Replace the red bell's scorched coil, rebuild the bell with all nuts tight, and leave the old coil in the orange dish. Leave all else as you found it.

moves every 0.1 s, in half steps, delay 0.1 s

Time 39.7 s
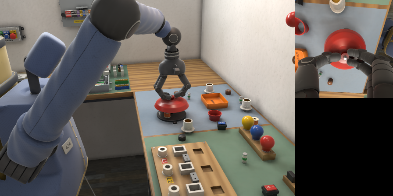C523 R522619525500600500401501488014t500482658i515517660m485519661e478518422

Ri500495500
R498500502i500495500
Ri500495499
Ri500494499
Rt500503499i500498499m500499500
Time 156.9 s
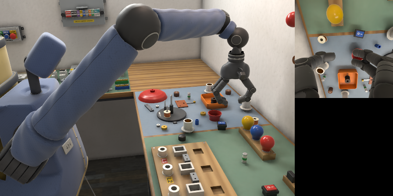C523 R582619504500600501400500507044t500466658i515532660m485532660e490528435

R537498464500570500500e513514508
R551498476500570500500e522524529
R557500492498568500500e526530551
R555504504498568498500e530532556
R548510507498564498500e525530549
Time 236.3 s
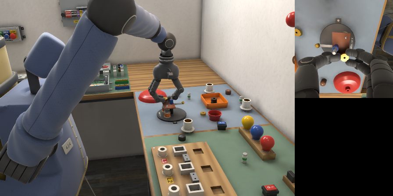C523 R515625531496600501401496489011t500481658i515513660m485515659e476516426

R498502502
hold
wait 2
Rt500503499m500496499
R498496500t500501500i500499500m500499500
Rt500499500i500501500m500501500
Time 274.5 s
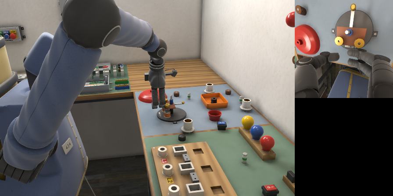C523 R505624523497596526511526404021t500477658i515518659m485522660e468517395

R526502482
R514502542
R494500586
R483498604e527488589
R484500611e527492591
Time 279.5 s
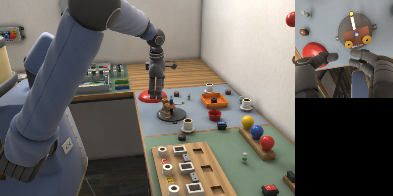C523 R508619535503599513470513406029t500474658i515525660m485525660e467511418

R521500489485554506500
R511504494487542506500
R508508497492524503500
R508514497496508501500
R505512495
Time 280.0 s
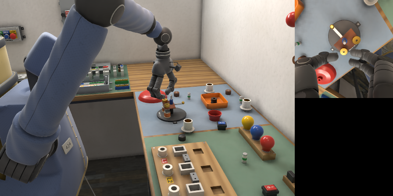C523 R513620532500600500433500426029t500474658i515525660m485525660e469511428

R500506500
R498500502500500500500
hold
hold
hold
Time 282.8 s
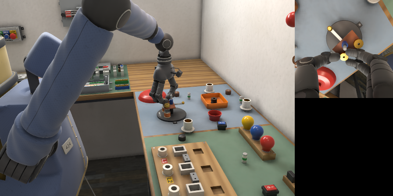C523 R514625531500600500433500426013t500479658i515513659m485516660e473513428

Rt500510495i500493497m500489495
Rt500511494i500492496m500488494
Rt500512493i500491495m500487493
R498498502500504498500t500514492i500490494m500485492
R498498502500518498500
R498498502500534498500t500515493i500489495m500484492
R498498502500542500500e512510498
R499498504500544500500
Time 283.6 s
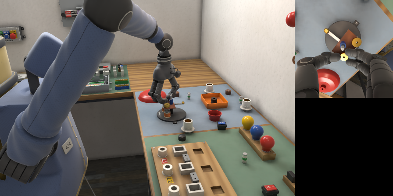C523 R514625531500600500422500438011t500480658i515511659m485516661e474514428

R497500505500544498500m500482490
R497500505500544498500
R497500505500544500500
R497500505500544500500t500514492i500493496m500481489
R499500504500544498500
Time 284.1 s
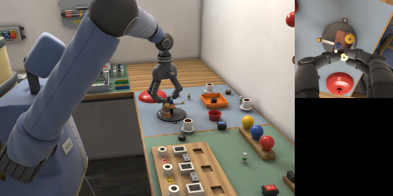C523 R514625531500600500404500472010t500481658i515510659m485517662e477517426

R499500504498542498500e510508503
R497500505498532500500t500515492i500491496m500480488
R497500505500522500500
R497500507500516500500
R497500507500516500500i500494497
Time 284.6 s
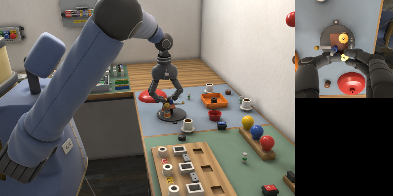C523 R514625530501600500400501500008t500482658i515509658m485515661e479519425

R499500506498516500500
R499500506498514500500
R497500507500510502500
Ri500495499m500480488
hold
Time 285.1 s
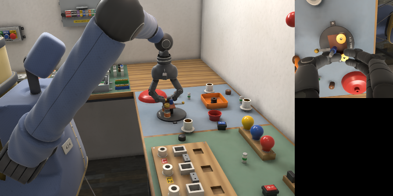C523 R514625530500600500401500511007t500482658i515508658m485515661e481520425

hold
R497498507t500507496i500497499m500489494
Rt500500499i500500499m500499500
Rt500498500i500502500m500501500
R499500506t500497500i500503500m500503500
R499500506t500497500i500504501m500504500
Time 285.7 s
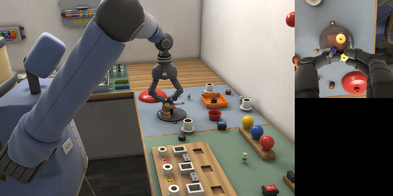C523 R514625530500600500401500511010t500480658i515509658m485516662e481520425

R499498506t500493500i500513502m500509499
R499488506t500491501i500518503m500510499
R497474507t500494501i500520503m500506499
R495454505i500514502m500502499e473478506
R498440500500498498500t500502500i500502500m500499499
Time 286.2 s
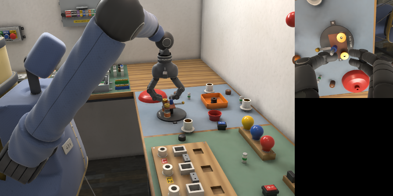C523 R514623531500600500401500511031t500472658i515524659m485526661e480519425

R499438490500488500500i500497500
R501448478500476500500
R503468465498460500500
R504488457498450500500
R504506457500448500500i500499500
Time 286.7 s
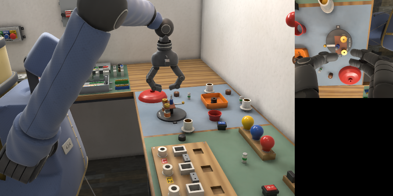C523 R515610526500600500400500494030t500473658i515526660m485525660e470512423

R504520461500452500500e489496467
R501536476500470500500e503504481
R499548492
R498544500
R498530502
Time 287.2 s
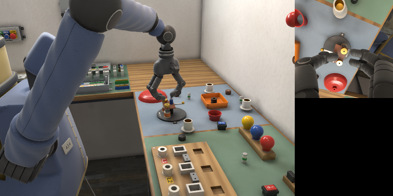C523 R516617518500600500408500462029t500474658i515525660m485525660e469512416

R496514503
hold
R498500502
hold
hold
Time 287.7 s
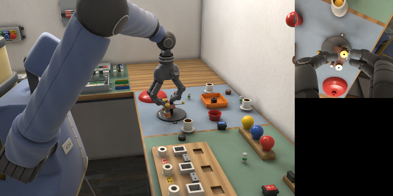C523 R516622518500600500407500462029t500474658i515525660m485525660e472514415

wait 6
R498504502
R498508502
R498512502498500500500
R498512502
R498510502
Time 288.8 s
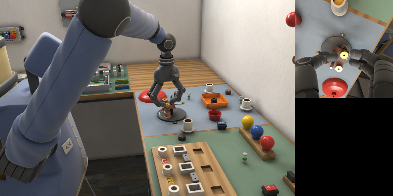C523 R516624518500600500407500462029t500474658i515525660m485525660e473515416

R498506500
hold
hold
R498498502t500504500i500496500m500496500
Ri500495500m500495500
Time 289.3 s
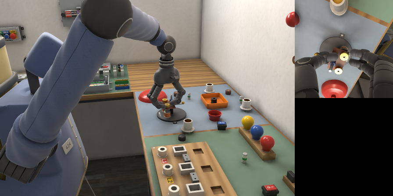C523 R516625518500600499407500462029t500474658i515525660m485525660e474516416

Rt500504500m500495500
Rt500503500i500495500m500495500
Rt500503500i500495500m500495500
Rt500503500m500495500
Rt500499500i500495500m500495500
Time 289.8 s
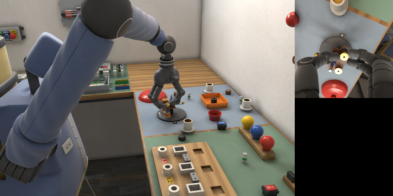C523 R516625518500600499407500462017t500479659i515518660m485518660e474516416

Rt500498500i500495500m500495500
Rm500495500
Rt500503499i500499499m500498499
Rt500510495i500495496m500494496
Rt500515492i500491494m500490493
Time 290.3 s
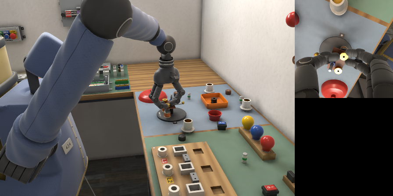C523 R515625518500600499407500462014t500478659i515514660m485514661e474516416

Ri500490494
Rt500513494i500489495m500488494
Ri500488494
hold
Rm500487493
R498498502500502498500t500513493i500487493
R498498502500516498500m500486492
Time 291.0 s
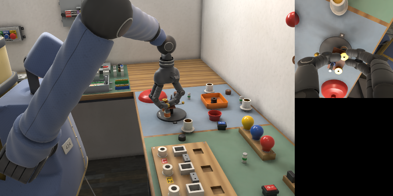C523 R516625518500600499407499462011t500481658i515514660m485514661e474516416

R498498502500532498500t500514493
R498498502500538500500
R498500502500538500500e511510494
R498500502500530498500
R498500502500520498500
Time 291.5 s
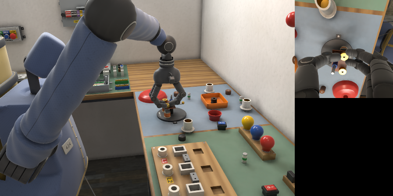C523 R516625518500600499401500489011t500481658i515514660m485515661e476517415

R498500502500516500500
R498500502500516500500
R498500502500514500500
R498500502500514498500
R498498502500498500500
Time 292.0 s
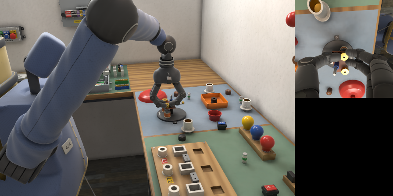C523 R516625518500600499400500502011t500481658i515513660m485515661e477518415

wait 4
Rt500511495i500491495m500488494
R498496502t500504498i500497498m500496498
Rt500499500i500501500m500501500
R498498502t500498500i500502500m500502500
Rt500496500i500504500m500504500
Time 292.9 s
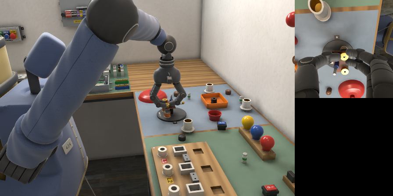C523 R516625518499600499400499500013t500480658i515514661m485516661e477518415

R498496500t500496500i500505500m500505500
R498484500t500491501i500511499m500509499
R498470502t500495500i500508499m500507499
R496448503t500498500
R495436509t500503500i500500501m500500499
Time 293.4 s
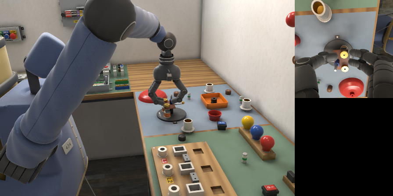C523 R516621518500600499400500500030t500472659i515524660m485524660e476517415

R489442538i500499500m500499500e471474537
R484458569500496500500
R479478592498494498500i500499500
R478492600500494498500
R475500605500494500500
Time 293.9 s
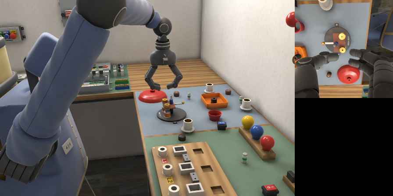C523 R512610533500600499400500497026t500475659i515524660m485524660e470512427

R475500605502494500500e506502586
R475498605502494500500e500502587
R474498603502496500500e498506587
R475500605502494500500
R476504602502494498500
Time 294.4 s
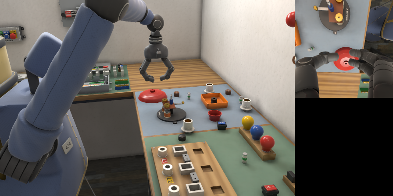C523 R506610560500600499400500492026t500475659i515523660m485524660e470512451

R478522588502496498500
R482542569502496500500
R491558538
R498562512
R498550498
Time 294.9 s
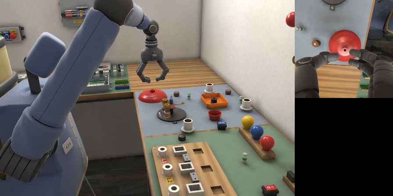C523 R502620578500600499401500489026t500475659i515523660m485524660e472517469

R496534499
R498516500
R498508500
R500502498
hold
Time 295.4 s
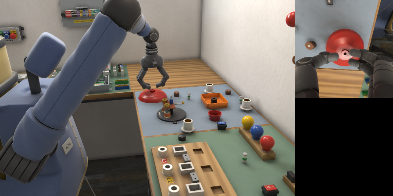C523 R502627578500600500401500488026t500475659i515523660m485524660e478522469

hold
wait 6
R496504501
R496512501
R496518501
R498520500e507506505
